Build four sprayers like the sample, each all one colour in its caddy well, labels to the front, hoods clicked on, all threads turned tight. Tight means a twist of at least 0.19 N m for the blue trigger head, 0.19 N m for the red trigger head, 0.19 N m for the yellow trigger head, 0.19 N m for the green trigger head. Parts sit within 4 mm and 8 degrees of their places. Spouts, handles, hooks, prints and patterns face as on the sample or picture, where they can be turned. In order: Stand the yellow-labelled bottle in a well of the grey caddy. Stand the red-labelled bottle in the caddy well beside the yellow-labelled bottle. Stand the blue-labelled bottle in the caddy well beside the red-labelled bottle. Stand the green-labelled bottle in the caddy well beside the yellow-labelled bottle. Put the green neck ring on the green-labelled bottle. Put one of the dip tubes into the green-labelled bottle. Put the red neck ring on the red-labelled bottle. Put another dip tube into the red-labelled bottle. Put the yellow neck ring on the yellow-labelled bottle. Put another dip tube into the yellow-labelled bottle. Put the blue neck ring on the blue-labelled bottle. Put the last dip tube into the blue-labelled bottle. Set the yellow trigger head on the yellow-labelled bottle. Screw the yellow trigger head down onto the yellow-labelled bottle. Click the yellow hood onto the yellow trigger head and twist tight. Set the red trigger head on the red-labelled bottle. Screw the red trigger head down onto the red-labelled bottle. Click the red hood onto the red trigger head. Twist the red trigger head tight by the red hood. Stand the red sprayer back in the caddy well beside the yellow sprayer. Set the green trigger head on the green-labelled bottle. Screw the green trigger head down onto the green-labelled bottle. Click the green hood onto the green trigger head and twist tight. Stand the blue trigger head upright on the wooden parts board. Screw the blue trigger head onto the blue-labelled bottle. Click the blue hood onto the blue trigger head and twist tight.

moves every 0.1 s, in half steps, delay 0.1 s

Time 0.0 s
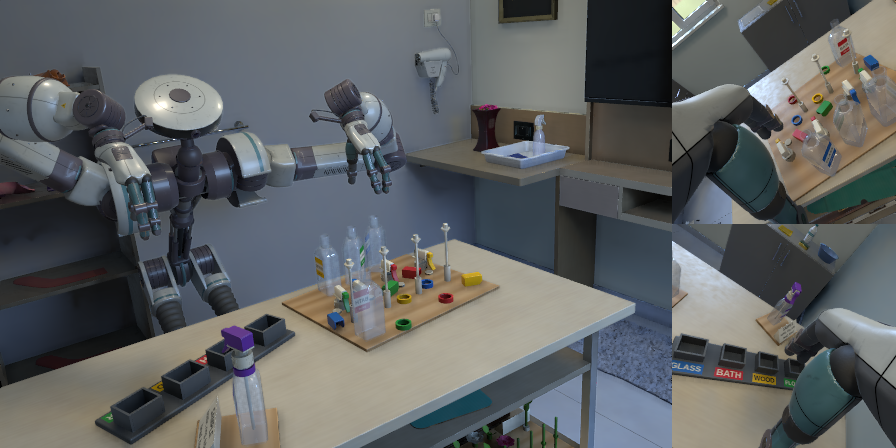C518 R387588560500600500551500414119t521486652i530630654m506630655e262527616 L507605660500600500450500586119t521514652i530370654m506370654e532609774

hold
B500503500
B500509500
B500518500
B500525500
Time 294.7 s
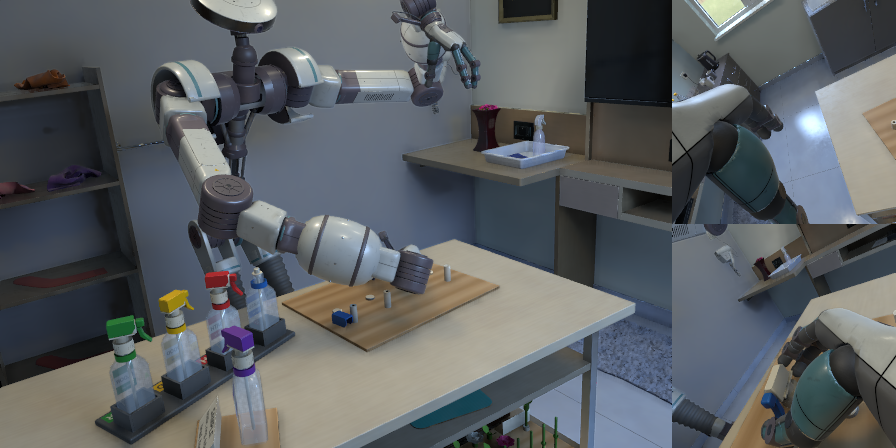C518 R514652621442546568575497566071t522513653i534605654m509603655e426592584 L572546692500600500433500574119t521514652i530370654m506370654e570558803

hold
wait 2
R502498496
R506494492
R514486484
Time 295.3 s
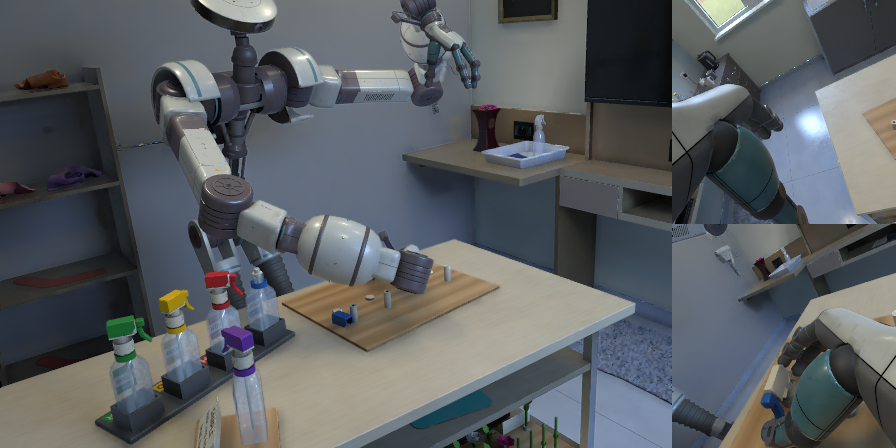C518 R514652621442546568575497566071t521512653i534603654m509603655e426591584 L572546692500600500433500574119t521514652i530370654m506370654e570559803

R521478479
R523468475
R521466477
R514476484500500502500
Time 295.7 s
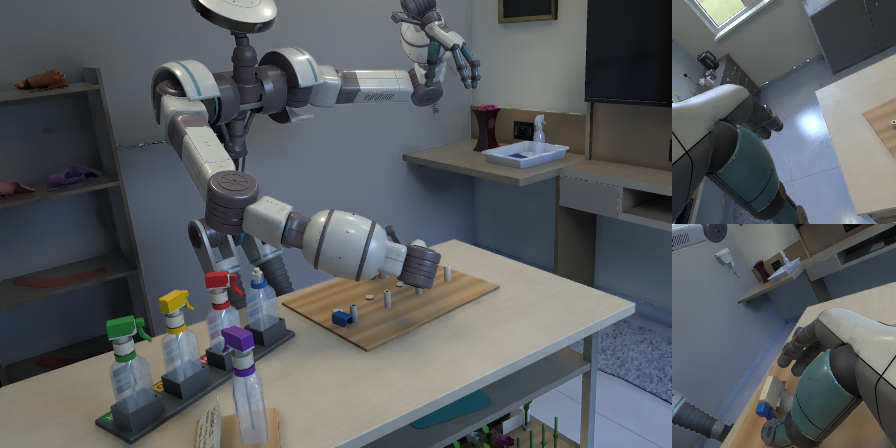C518 R518646616443546568575496566071t521512653i534603654m509603655e429590585 L572546692500600500433500574119t521514652i530370654m506370654e570558803

R506490494
hold
hold
R500484502496492496500t500502500i500498500m500498500
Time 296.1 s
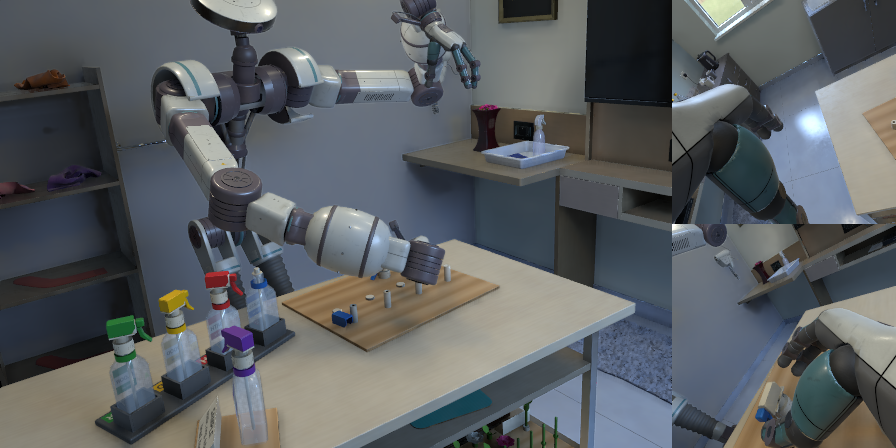C518 R519644615442546568575497566071t521512653i534603654m509603655e431588585 L572546692500600500433500574119t521514652i530370654m506370654e570559803

R498470506492482492500t500505500i500495500m500495500e514468492
R500464512486470486500t500509500i500492500m500492500e526456495
R498470516483462480500t500511500i500490500m500490500e532456501
R498474518481454474500t500511500i500489500m500489500e532458503
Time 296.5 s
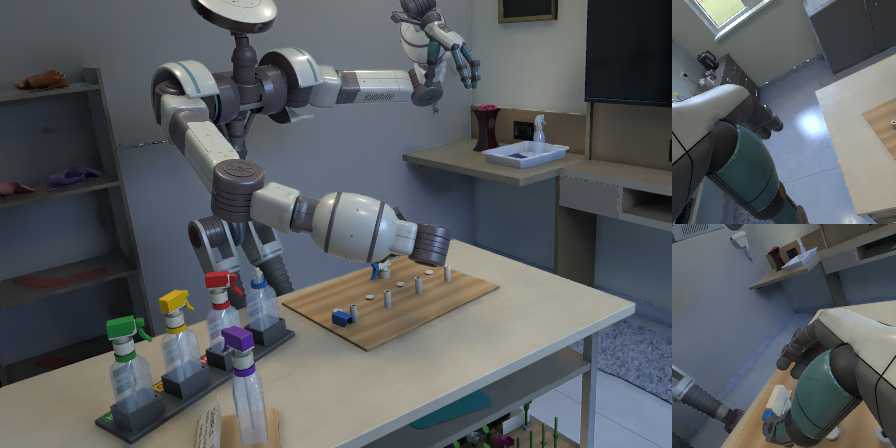C518 R519639616437555555564497577058t521519653i534597655m509597655e434583584 L572546692500600500433500574119t522514652i530370654m506370654e570559803

R494478516481450470500t500509500i500495500m500495500e528458501
R492488518485448468500t500502500i500495500m500495500e524466501
R492486516487448468500t500502500
R492490516491448466500i500498500
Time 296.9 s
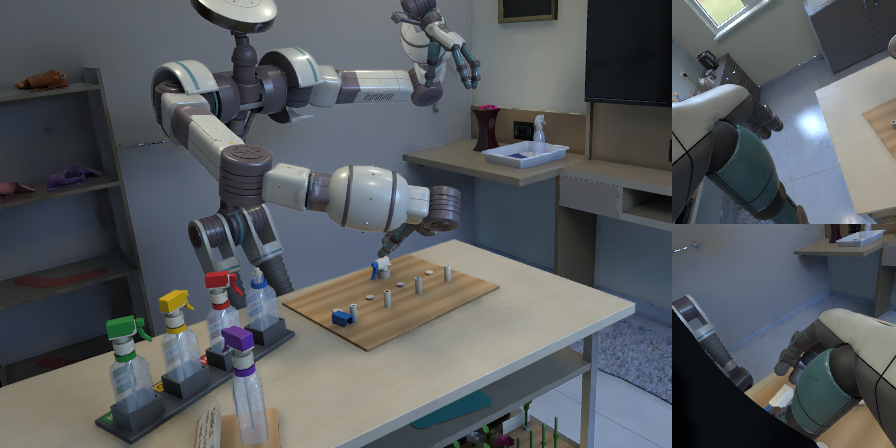C518 R517636618437574523532497595040t522528653i534588655m509588655e439575584 L572546692500600500433500574119t521514652i530370654m506370654e570559803

R488494518493448466500t500509498i499496499m500495498
R488496516497448464500t500501500i500499500m501500500e494480492
R488496514501448464500m500501500e490480490
R486500512505448466500t500497501e484490490
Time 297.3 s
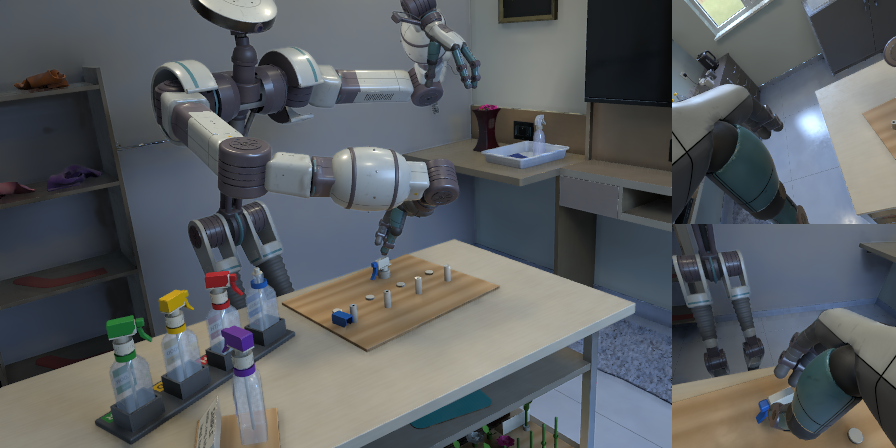C518 R515636621455589499493498600033t522532653i533585654m509585654e440570583 L572546692500600500433500574119t521514652i530370654m506370654e570558803

R486502512509450466500e480498488
R488502512511450466500e476502487
R488504510513450468500e474504489
R488508508515454472500e476508491
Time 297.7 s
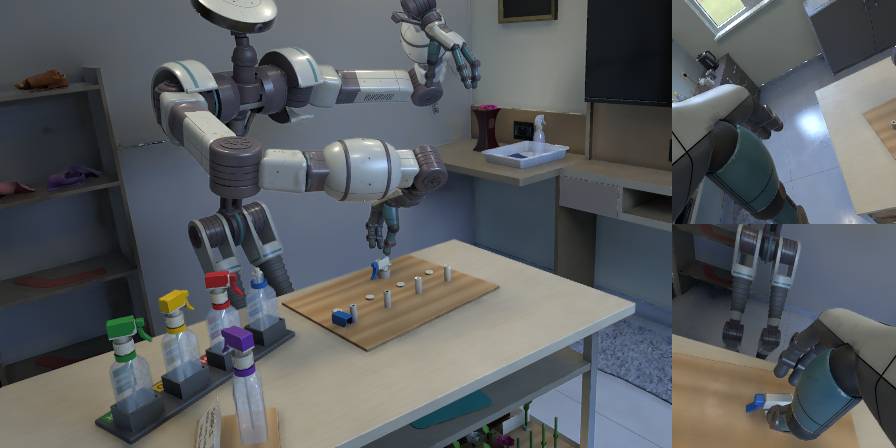C518 R514637623481598492457499590036t521530653i534586655m509586654e435569581 L572546692500600500433500574119t521514652i530370654m506370654e570559803

R490510506517458476500e478510491
R492512504514468482500
R494510504510478488500
R498506500504488494500
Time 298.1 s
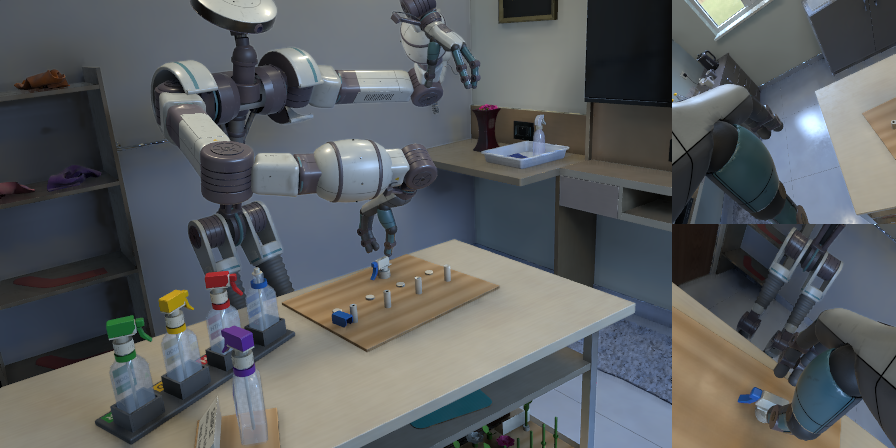C518 R512639624499600499434500575036t521530653i534586655m509586654e431571579 L572546692500600500433500574119t521514652i530370654m506370654e570559803

hold
R500500500
hold
R500502500t500502500i500499500m500499500
R500514500t500506500i500495500m500496500
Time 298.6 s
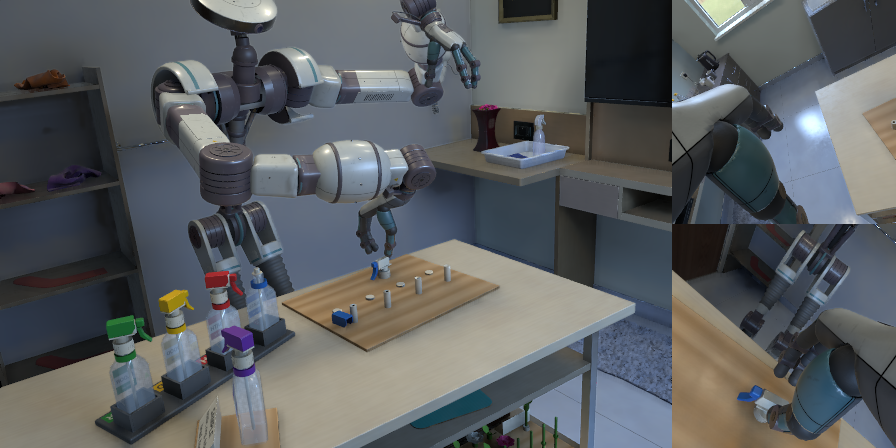C518 R512639624501600500431500573036t521530653i534586655m509586654e430572579 L572546692500600500433500574119t521514652i530370654m506370654e570559803

R502528500502498500500m500496500
R502534502t500505500i500495500m500496500
R500530502t500504500i500495500m500496500
R500520500t500504500i500495500m500496500
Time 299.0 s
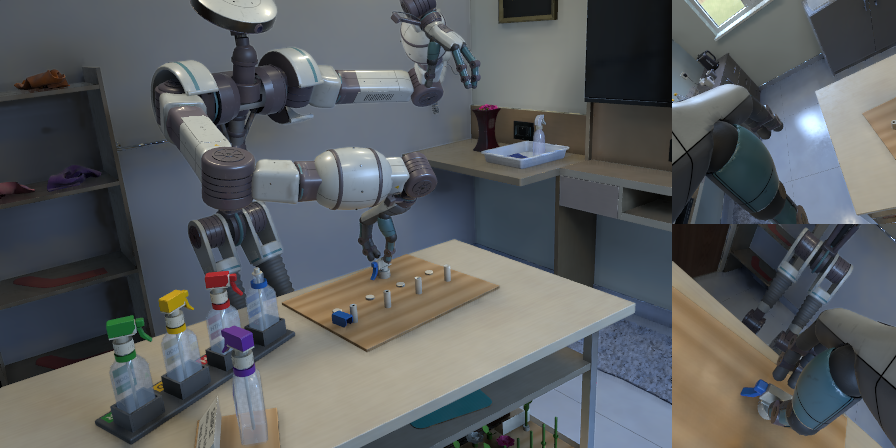C518 R513645624500600501431499572025t522536653i534580655m509581654e431574580 L572546692500600500433500574119t521514652i530370654m506370654e570559803

R500512500t500504500i500495500m500496500
Rt500504500i500495500m500496500
Rt500504500i500495500m500496500
Rt500499500i500499500m500495500
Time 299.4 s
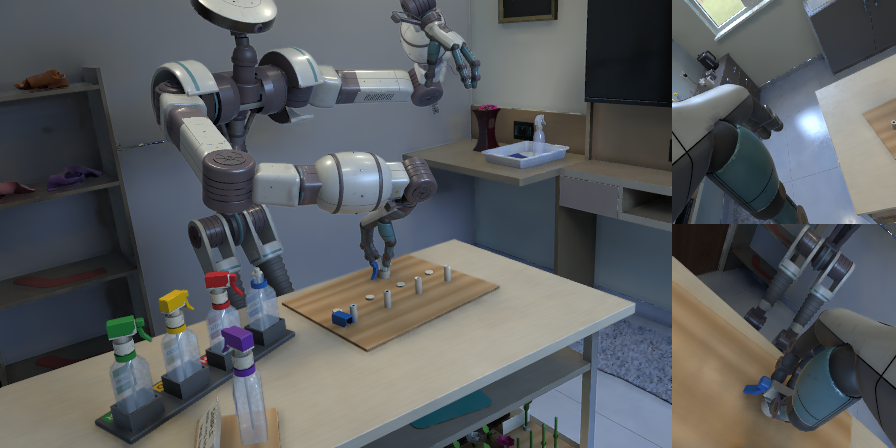C518 R512647625500600501431499572015t522540653i534574655m509576654e431576580 L572546692500600500433500574119t521514652i530370654m506370654e570559803

Rt500501500i500499500m501500500
Rt501514496i499493498m500496498
Rt503527490i498487495m499491495
Rt504535486i497483493m498485493
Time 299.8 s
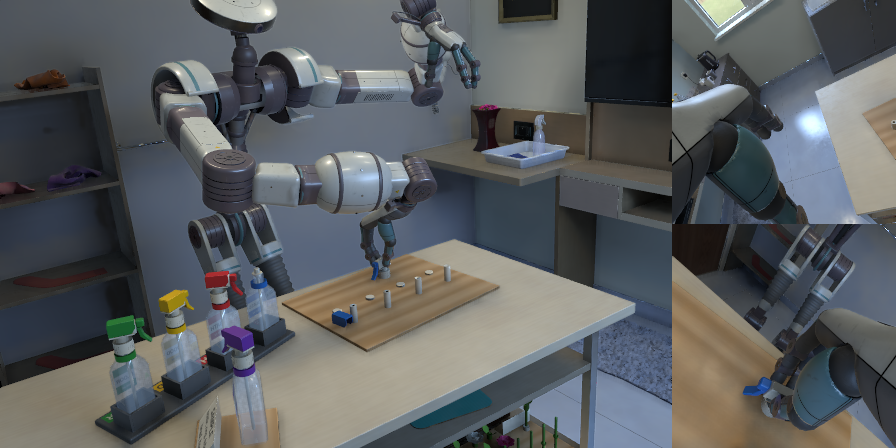C518 R512647625501600501431500572012t521542653i534573655m509575654e431576580 L572546692500600500433500574119t521514652i530370654m506370654e570559803

Rt504533486
R498498498i496482493m499485493
R488486488500504500500
R475470475500510500500e467478479
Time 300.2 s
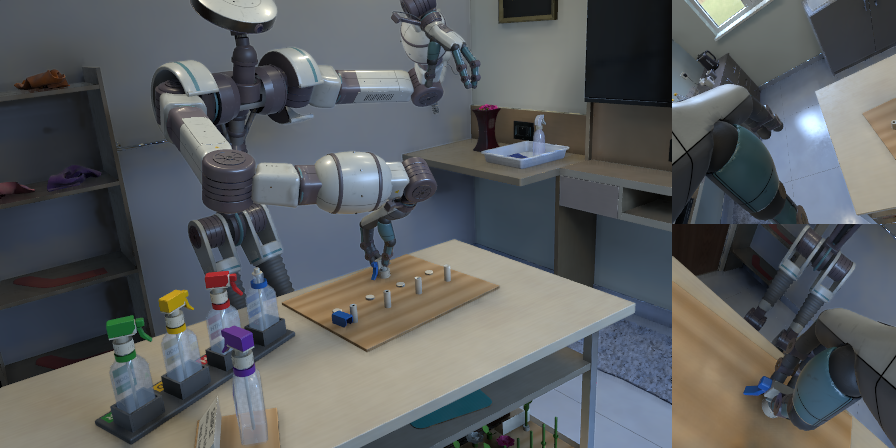C518 R512647624500600501431499572010t521543653i533573655m508574654e430576580 L572546692500600500433500574119t521514652i530370654m506370654e570559803

R457456457500516500500e441470469
R443446443502520500500e421470464
R430442430502524500500e403470462
R426438424502528500500e393466465
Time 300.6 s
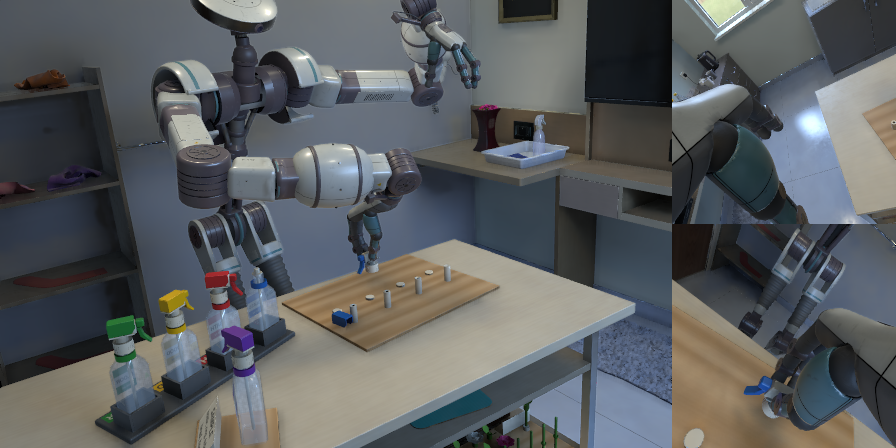C518 R503637615501600501440500580010t521543653i533573655m508574654e419571574 L572546692500600500433500574119t521514652i530370654m506370654e570558803

R422440420500530502500e389466471
R422442420500530502500e391468477
R420446420500528502500e390470483
R420444420500528500500e392468489
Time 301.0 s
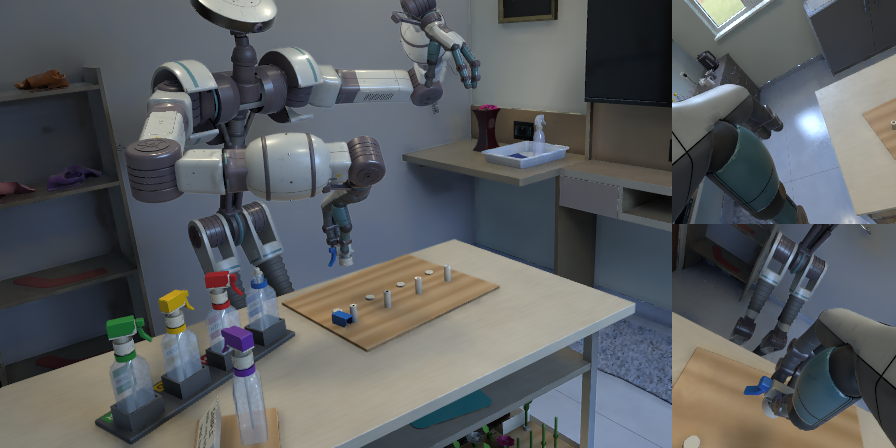C518 R486624598501600501459499591010t521543653i533573655m508574654e396564568 L572546692500600500433500574119t521514652i530370654m506370654e570558803

R420444420500530500500e394466493
R418448420502530502500e400470499
R418450418502530502500e404474506
R420448416500530500500e408472510
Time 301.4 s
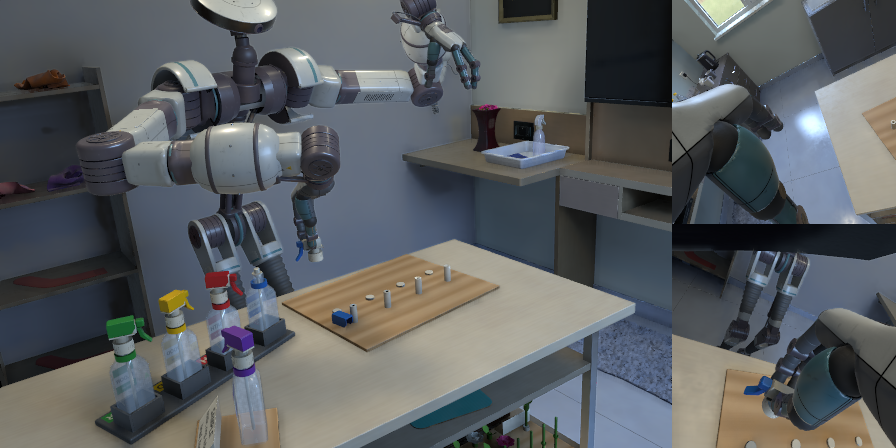C518 R469613581501600501479499598010t521544653i533573655m508574654e373557566 L572546692500600500433500574119t521514652i530370654m506370654e570559803

R416458418500530502500e410478514
R418462418500528502500e418480516
R424466422500526500500e428480516
R434480432500524500500e438486516
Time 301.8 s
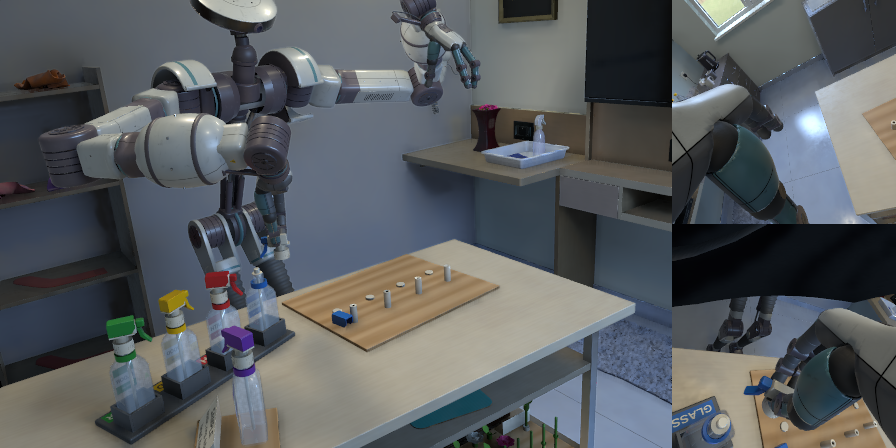C518 R452603564502600501500499600010t521544653i533573655m508574654e354552569 L572546692500600500433500574119t521514652i530370654m506370654e570558803

R449498449498520502500
R465508463498514502500
R482510482
hold
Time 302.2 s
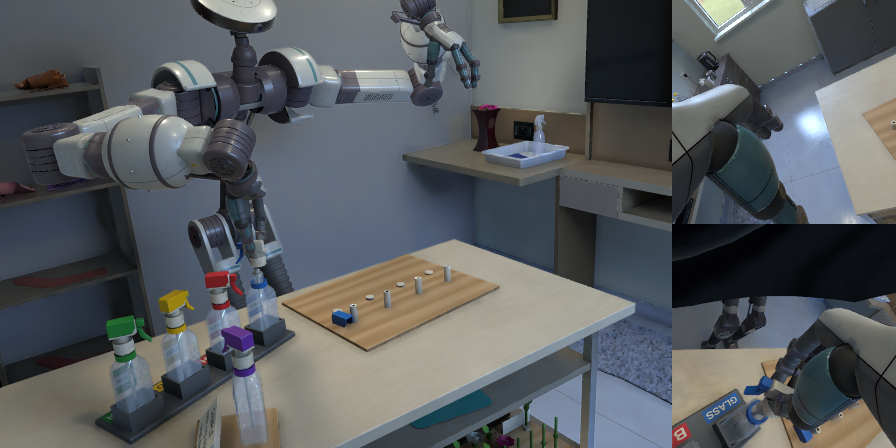C518 R442603554502600501513499599010t521543653i533573655m508574654e344550572 L572546692500600500433500574119t521514652i530370654m506370654e570559803

hold
hold
R500502500
R498504500506500502500
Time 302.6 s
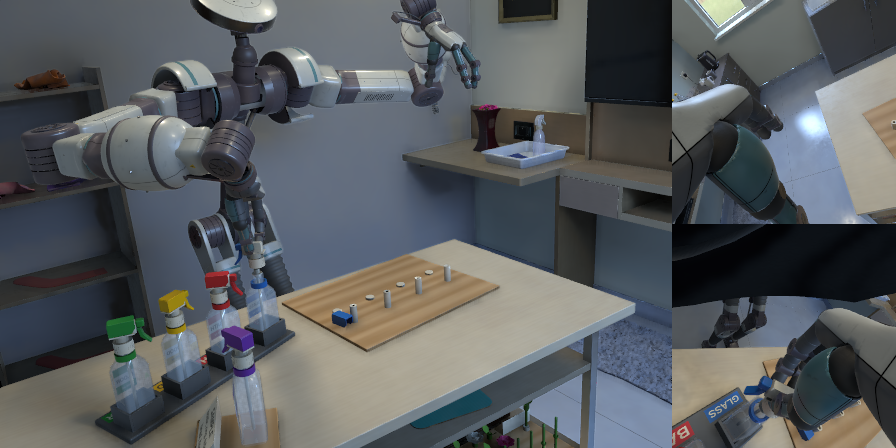C518 R442603554501600501513499599010t521544653i533573655m508574654e343551572 L572546692500600500433500574119t521514652i530370654m506370654e570559803

R498506500510500504500
R500510500
R500512500
R500512502
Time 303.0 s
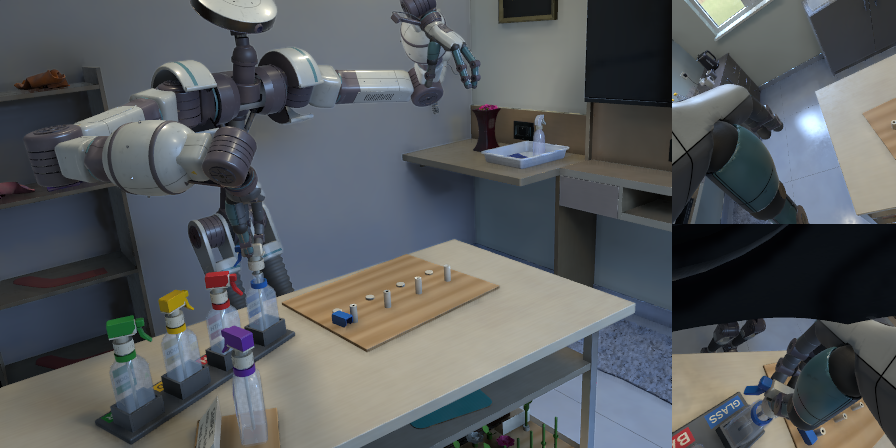C518 R441605554499600505513495599010t521544653i533573655m508574654e345552571 L572546692500600500433500574119t521514652i530370654m506370654e570559803

R498510502
R500512502
R500512500
R500512500
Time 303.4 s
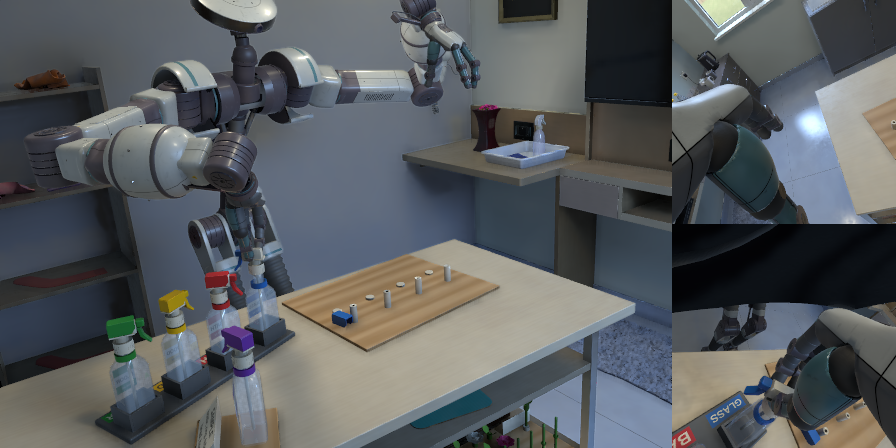C518 R441607554499600505513495599010t521544653i533573655m508574654e345552572 L572546692500600500433500574119t521514652i530370654m506370654e570559803

R500510500
R500510500
R500510500
R500512500
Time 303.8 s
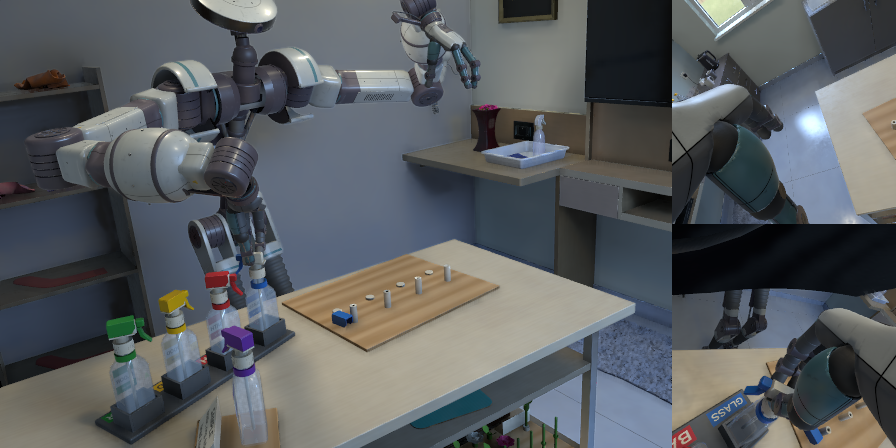C518 R441610554499600505513495599010t521544653i533573655m508574654e345553572 L572546692500600500433500574119t521514652i530370654m506370654e570559803

hold
R500500500
hold
hold
hold
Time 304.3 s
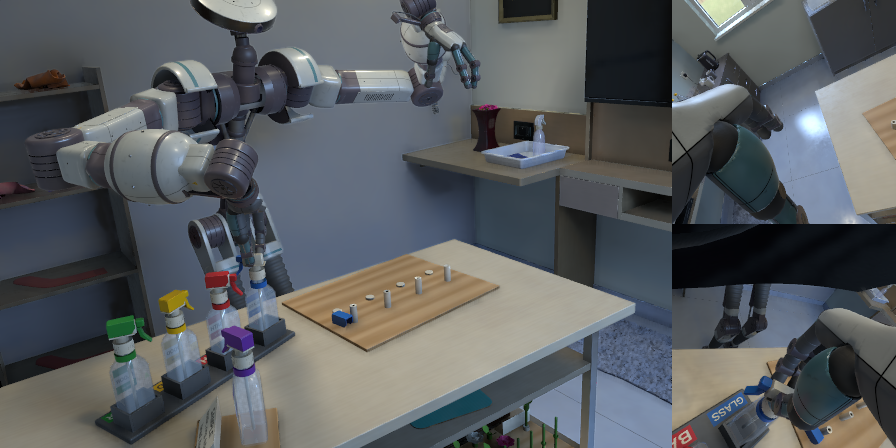C518 R441610554499600505513495599010t521544653i533573655m508574654e345554572 L572546692500600500433500574119t521514652i530370654m506370654e570559803

hold
hold
R500500500500510500500t504531487
R502502502500522500500
R500502502502538500500
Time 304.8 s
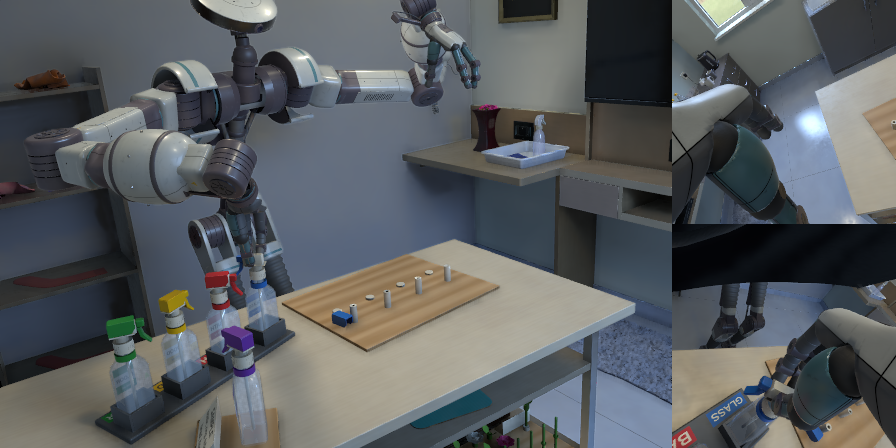C518 R441610554499600505518495598010t521543653i533573655m508574654e344554572 L572546692500600500433500574119t521514652i530370654m506370654e570559803

R500502504500552498500
R500502504500560498500
R500502504500556498500
R500502502502536498500
